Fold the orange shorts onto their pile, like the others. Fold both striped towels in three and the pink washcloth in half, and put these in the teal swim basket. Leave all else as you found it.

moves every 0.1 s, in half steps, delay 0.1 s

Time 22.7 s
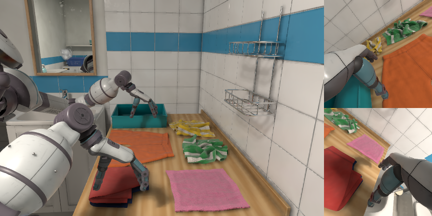C515 R468603410500600500599500512119t521486652i530630654m506630655e401591306 L472601586500600501401500488119t521513652i530370654m506370654e351599615

hold
R500494500e500490498 L500494500
R500480500e498472496 L500480500e498480502
R500462500e496450494 L500460500e498462502
R500448500500500498500e496438494 L500446500500500498500e498448502
R500440500e500436496 L500438500e502446500
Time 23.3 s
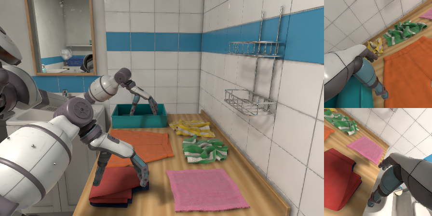C515 R468598410500600500599500512119t521486652i530630654m506630655e401586306 L472595586500600501401500488119t521513652i530370654m506370654e351595615

R500442500e500442498 L500444500e502450500
R500450500e498446498 L500452500e502454498
R500456500e496450498 L500458500e500456498
R500458500e496450498 L500458500e500456498
R500464500e494452498 L500462500e498458498
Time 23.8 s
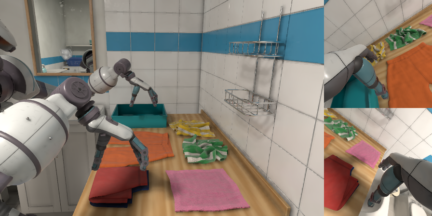C515 R468584410501600500599499512119t521486652i530630654m506630655e401571305 L472582586501600501401501488119t521513652i530370654m506370654e351583615

R500476500500500502500e490458498 L500478500e494464498
R500492500e492476498 L500494500500500502500
R500502500
hold
hold
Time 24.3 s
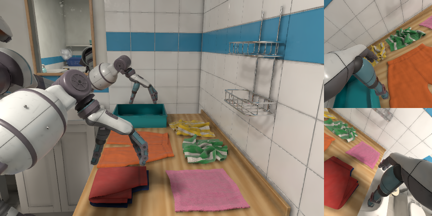C515 R468581410500600500599500512119t521486652i530630654m506630655e399563305 L472579586500600501401500488119t521513652i530370654m506370654e350576614

hold
hold
B498503500
B493509500
B487517500
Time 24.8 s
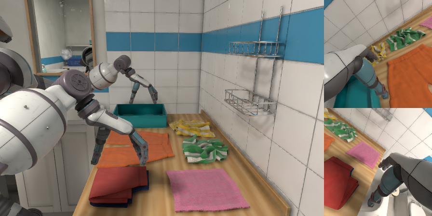C515 R467581410500600501599500512119t521486652i530630654m506630655e399563305 L472578586500600501401500488119t521513652i530370654m506370654e350576615

B481525500
B477531500
B474534500
B474534500
B476531499
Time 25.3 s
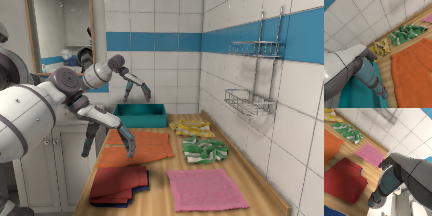C515 R455581423500600500599500512119t521486652i530630654m506630655e388563316 L459578599500600501401500488119t521513652i530370654m506370654e339576626

B480526499
B485519500
B492511500
hold
hold
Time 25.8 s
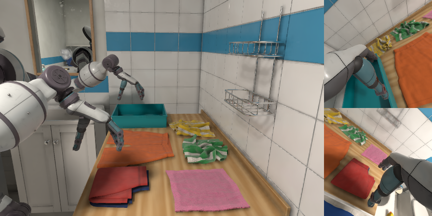C515 R445580432501600500599499512119t521486652i530630654m506630655e378563327 L450578608500600501401500489119t521513652i530370654m506370654e329576637

hold
hold
hold
hold
L500500500
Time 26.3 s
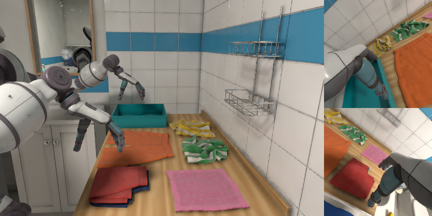C515 R446580432500600500599500512119t521486652i530630654m506630655e378563327 L451578608500600501401500489119t521513652i530370654m506370654e329576636

hold
hold
hold
hold
Le494486508
Le487470515
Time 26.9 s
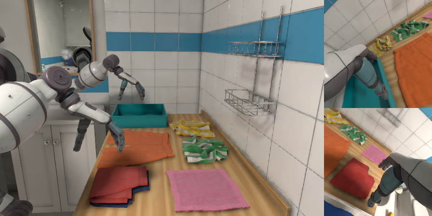C515 R446581432500600500599500512119t521486652i530630654m506630655e378563327 L451578608500600501401500489119t521513652i530370654m506370654e329576637

Le485460519
Rt500501500i500499500m500499500 Lt500499500i500501500m500501500e485460517
R497500512500498500500t500504501i500496501m500495500 L506498498500504500500t500496501i500504501m500504500
R497500528500494500500t500507501i500493501m500492500 L516500497500506500500t500493501i500507501m500508500
R496502544500492500500t500509501i500491501m500490500 L524504493498510500500t500491501i500509501m500510500
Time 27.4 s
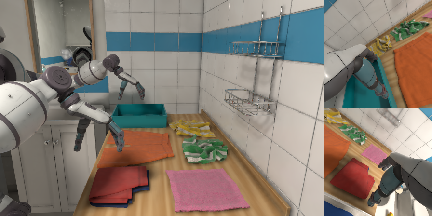C515 R446580432500600500599500512119t521488652i530628654m506629654e378563327 L451578607500600501401500489119t521512652i530372654m506371654e327568640

R498502550500490500500t500510500i500490500m500490500 L528502493498512500500t500490500i500510500m500511500
R495500558500490500500t500511500i500490500m500490500 L528500491500514500500t500489500i500510500m500511500
R493500562500488500500t500511500i500490500m500489500 L530500491500516498500t500489500i500510500m500511500
R491502566500488500500t500511500i500490500m500489500 L533502489500516498500t500489500i500510500m500510500
R493502568500486500500t500511500i500490500m500489500 L537504490500518498500t500489500i500510500m500510500
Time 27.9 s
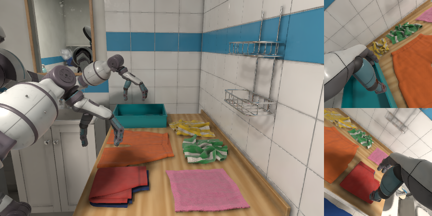C515 R445581445500600500598500521087t522504653i530611655m506612654e388568336 L458578605499600501400499500087t522496653i530389655m506389654e334571637

R493504574500486500500t500511500i500490500m500489500 L539506488500518500500t500489500i500510500m500511500
R493502578500484500500t500510500i500490500m500489500 L539506488500520500500t500490500i500510500m500511500
R490504584500484500500t500509500i500489500m500489500 L541508488500520500500t500491500i500511500m500511500
R490504586500484500500t500508500i500495500m500495500 L541506488500522498500t500492500i500505500m500505500
R490506588500484500500t500502500i500496500m500497500 L541510486498522500500t500498500i500504500m500504500
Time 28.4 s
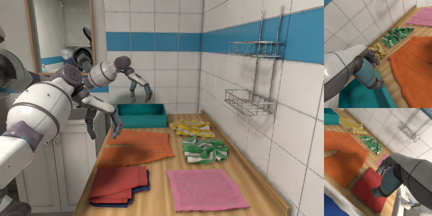C515 R443581464500600500594500533054t521520653i530595655m506594655e400573350 L467580603500600501401499517054t522480653i530405655m506406654e344574633

R490506588502482500500t500502500 L541510484498524500500t500498500
R488508592502480500500i500496500m500498500e539522574 L541512484500524500500i500504500
R488508594502480500500t500499500i500499500m500499500e537520578 L541512484500524498500t500501500i500501500
R488510596500480500500t500501500e536518580 L539514484500524498500t500499500
R490510596500480500500e533512578 L537514484500526498500
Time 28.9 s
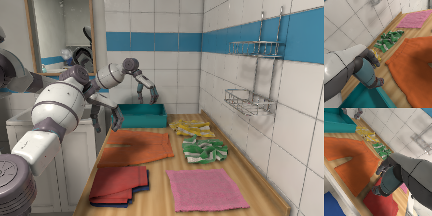C515 R440583486500600500588500548046t522524653i530590655m506591654e411577369 L478583599499600500407499536046t522476653i530410655m506410654e355576627

R488512596500480500500e529512577 L537518484500526500500
R488510596502480500500e527508577 L535516484500526500500
R488512596502480500500e525508575 L533518481500526498500
R488514596502480500500e521508577 L531518483500526498500
R488512596502480498500e517508577 L529520483500526500500
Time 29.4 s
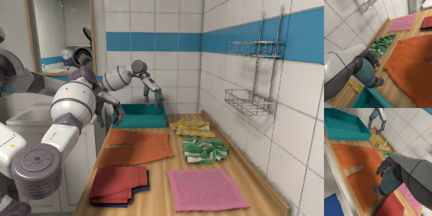C515 R437586511500600499578501562045t522525653i530590655m506591654e419579389 L487587594500600500418500557045t522475653i530410655m506410654e365576621

R488512594502480498500e515506575 L527520483500526500500
R488514592502480500500e513504575 L523522481500526500500
R490516592502480500500e511504573 L523520481500526500500
R488518592502482500500e507504572 L521522483500524500500
R488524590502484500500e503506570 L519526483500522500500
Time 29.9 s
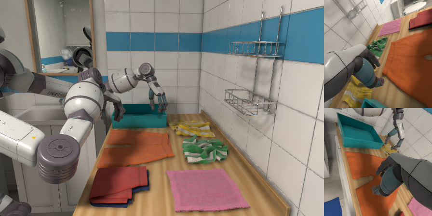C515 R435589534500600500566501575045t522525653i530590655m506591654e423580409 L493592590500600500433500574045t522475653i530410655m506410654e375575614

R488526586502484498500e509484558 L517526485500520498500
R488532584500484498500e514474551 L517530483500520498500
R490534580502486500500e508482550 L515536483500520500500
R489540578502486500500e497504556 L515538483500520500500
R489542574502486500500e496506552 L515538485500518500500
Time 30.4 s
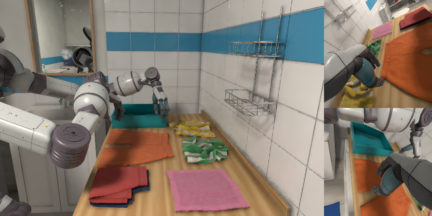C515 R432596556500600499555501583045t522525653i530590655m506591654e426577425 L497599586500600500448500585045t522475653i530410655m506410654e381575608

R489544572502486500500e504484546 L513536487500518500500
R491544568502488500500e504478542 L511536486500518500500
R491542564502488500500e496494544 L509538486500518500500
R489544560502488500500 L509538486500516500500
R491542558502488500500 L509536486500514500500
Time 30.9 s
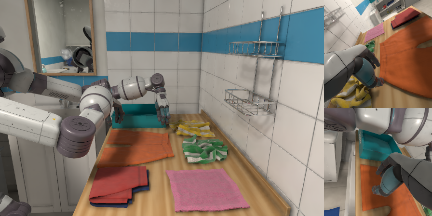C515 R429607574500600499545501589045t522525653i530590655m506591654e426575438 L500609582500600499462500592045t522475653i530410655m506410654e387575602

R492542554502490500500 L507534488502514500500
R490538550502492500500 L505532488502514500500
R492534544502492498500e494498534 L504528492500512500500
R492532542502492498500e503478530 L502528492500510500500
R494528536500492500500e509464526 L502526492500510500500e508496492
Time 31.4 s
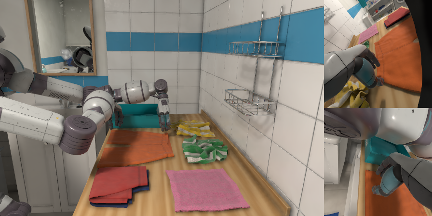C515 R426617587500600500537500593045t522525653i530590655m506591654e423577449 L502618579500600500474500596045t522475653i530410655m506410654e391576596

R495524532500494500500e509460524 L502522492500510498500e506492496
R497516520502496500500e507472514 L500512496e504494500
L500506498500502500500
hold
hold
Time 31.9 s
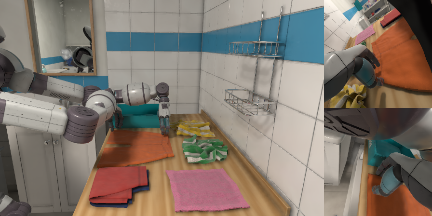C515 R425622594500600500533500595045t522525653i530590655m506591654e424569454 L502622578500600500480500598045t522475653i530410655m506410654e392575595

hold
R500502500 L500502500
R500510500 L500510500
R500518500 L500518500
R500520500 L500522500
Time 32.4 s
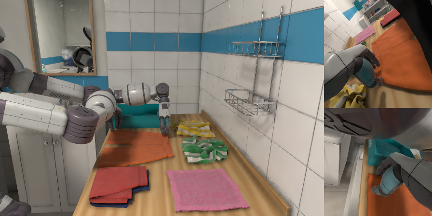C515 R425623594500600500533500594045t522525653i530590655m506591654e424570454 L502623578500600500480500598045t522475653i530410655m506410654e392575595

R500516500 L500518500
R500512500 L500512500
R500510500 L500508500
R500506500 L500506500
R500506500 L500508500
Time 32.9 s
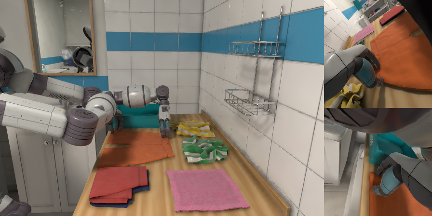C515 R425627594500600500533500594045t522525653i530590655m506591654e424572454 L502627578500600500480500598045t522475653i530410655m506410654e392576594

R500506500 L500508500
R500508500 L500508500
R500508500 L500506500
L500508500
L500508500
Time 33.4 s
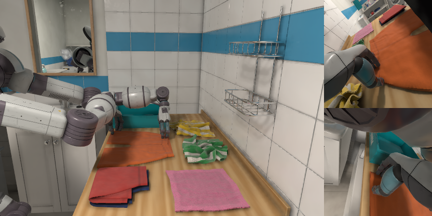C515 R425628594500600500533500594045t521525653i530590655m506590654e423572454 L502628578500600500480500598045t522475653i530410655m506410654e392577594

L502510500
R502506500i500501499m500501500 L500510500m500499500
Li500499500
hold
hold
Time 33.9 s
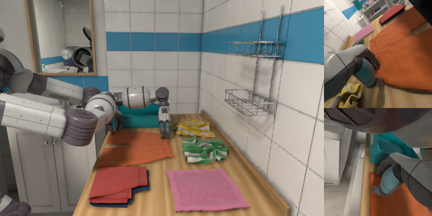C515 R425628594500600500533500594046t521525653i530591654m506591654e423572454 L502629578500600499479501598045t522475653i529410655m506410654e392577594

Rt500503500i500499500m500498500 Lt500497500i500503500m500502501
Rt500505500i500497501m500495500 Lt500495500i500505500m500504501
Lt500495500m500504500
R502508500t500505500i500496500m500495500 Lt500495500i500506500m500505500
Rt500505500i500494500m500495500 Lt500495500i500506500m500505500
Ri500494500m500495500 Li500506500m500505500
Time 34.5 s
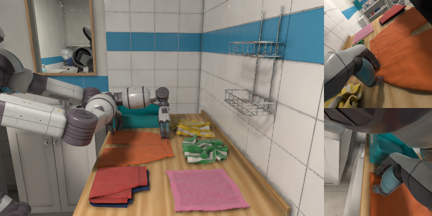C515 R425627594500600500533500594039t521528653i530588655m506586654e423572454 L502629577500600499480501598036t522471653i529414655m506414654e392577593

Rt500505500i500495500m500495500 Lt499495500i500506500m500505500
Rt500506500i500494500m500495500 Lt499495500i500507500m500505500
R500506502i500494500m500495500 Lt500495500i500507500m500505500
Rt500506500i500494500m500495500 Lt500495500i500508499m500505500
R502508502t500507500i500494500m500495500 L502510504t500494500i500508499m500505500
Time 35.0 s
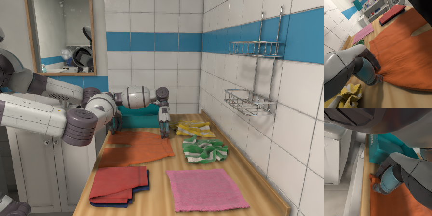C515 R425627594500600500533500594026t521532654i530579655m506579655e424572454 L502629577500600499480501598022t521464654i529422655m506422654e392577593

Rt501507500i500494500m500495500 Lt500494499i500507499m500505500
Rt501508500i500494500m500494500 L500508504t500494499i500506499m500505500
Rt501508499i500494500m500494500 Lt499494500i500506500m500505500
Rt500508499i500494500m500494500 Lm500504500
Rt500508499i500493499m500494499 L502510502t499495500i500506500m500504500
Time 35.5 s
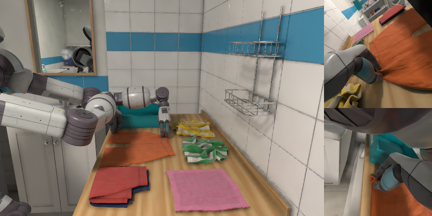C515 R425627594500600500533500594010t521540654i530570655m506571655e424572454 L502629578500600499480501598007t522457653i529430655m506430654e392577594

Rt500504500i500492499m500494500 Lt500492499i500501499m500505500
Rt501501500m500494500 L502510504t500496499m500505500
Rm500494500 L500510504m500506500
Rt502513497i500493498m500497498 Lt501489497i500508498m500502499
Rt503523493i499487495m501495496 Lt502479493i500515496m500504497
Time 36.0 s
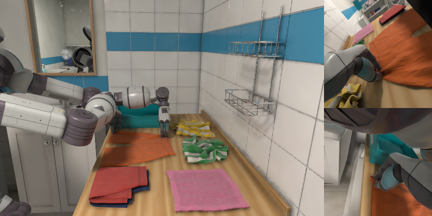C515 R425627594500600500533500594001t520542654i530563655m506563655e424572454 L502629578500600499480501598003t521456654i529431655m506434655e392577593

Rt504532489i499481492m501492495 Lt503470488i499520492m500507495
R500508500t504532488 L502508502t504471488
hold
L502508502
hold
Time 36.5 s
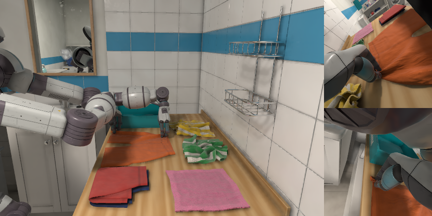C515 R425627594500600500533500594000t518544654i526563654m506562654e424572454 L502629578500600500480500598000t519454653i528434655m505435654e392577593

hold
hold
L502510502
R502508500
hold
L502508502
hold
hold
R502510500 L502510502
R502508500
hold
L502508502
hold
L502510502
hold
R502510500
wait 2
L502508502
Le498494508
Le497486514
Le497482516
R502502500 L502506502
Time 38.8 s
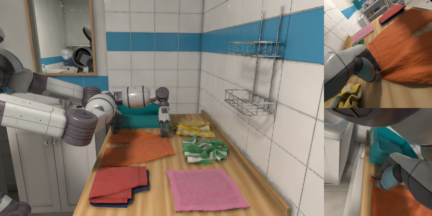C515 R425627594500600500533500594000t518544654i526563654m506562654e424572454 L502629578500600500480500598000t519454653i528434655m505435654e392576595

R502492498e508482494 L502500502502500500500
R502478496502500498500e516462491 L502494500504500500500
R502466494504500498500e519454487 L502486498506500500500
R500456490506500498500e515466483 L502478494506500502500
R501452486506500500500e513476479 L500474492506500502500
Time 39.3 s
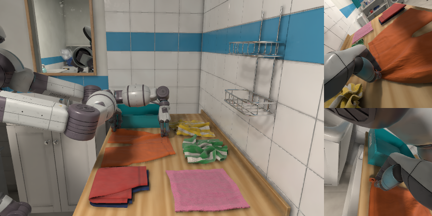C515 R426623593501600502533498594000t518544654i526563654m506562654e426566453 L502627578500600503480497598000t519454653i527434655m505435654e392574597

R503450482506500500500 L500476490506500502500
R503448480506498498500 L500478490506500500500
R503444474506498498500 L503472486506500500500e504480508
R504444464506500498500 L503470482506500502500e504474506
R502444456506500498500 L503468478508500502500
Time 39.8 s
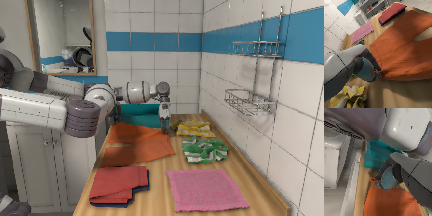C515 R426609588503600508532492594000t518544654i526563654m506562654e429560445 L503621575498600508480492598000t519454653i527434655m505435654e392571597

R504446448506500498500 L503474474508500502500
R506450444508500498500 L505474472508500500500
R509452440508498498500 L505476470506500500500
R507456436506498498500 L503478468506500502500
R507460432506500498500 L504480466506500502500
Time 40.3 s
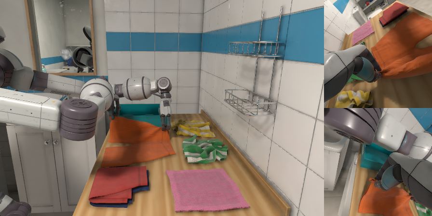C515 R428596575505599514531485594000t518544654i526563654m506562654e432556430 L503614569497599514480486597000t519454653i527434655m505435654e395567597

R507468430506500498500 L506482466508500502500
R509472430506500498500 L506486464508500502500
R509478432506498500500 L506488464506500500500
R507484436506500500500 L503490468506500500500
R507488440506500498500 L503494472
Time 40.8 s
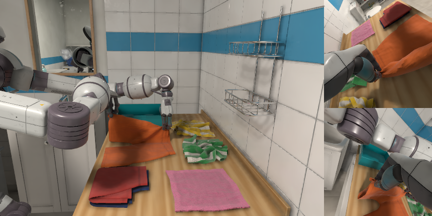C515 R430589558506598520530479593000t518544654i526563654m506562654e432554410 L505610560496598520479480596000t519454653i527434655m505435654e398565593

R504490446 L503494472504500502500
R506494450502498500500 L503496476504500502500
R506496458502500500500 L505496478504500500500
R505498470502500500500 L503498486
R501500486 L502500494502500500500
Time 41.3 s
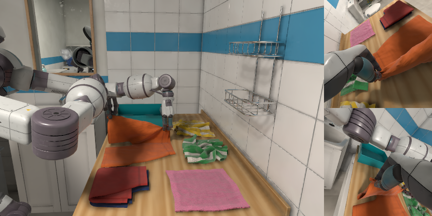C515 R431587545508597524530475592000t518544654i526563654m506562654e429554395 L505609554495597524480476595000t519454653i527434655m505435654e400564590

L500500500
hold
hold
hold
hold
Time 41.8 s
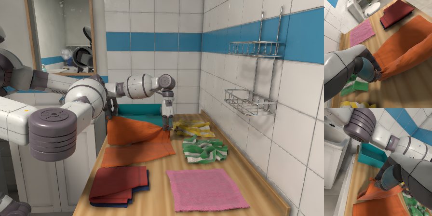C515 R431587544508597524530475592000t518544654i526563654m506562654e429554393 L505609554495597524480475595000t519454653i527434655m505435654e400564590

hold
hold
hold
hold
hold
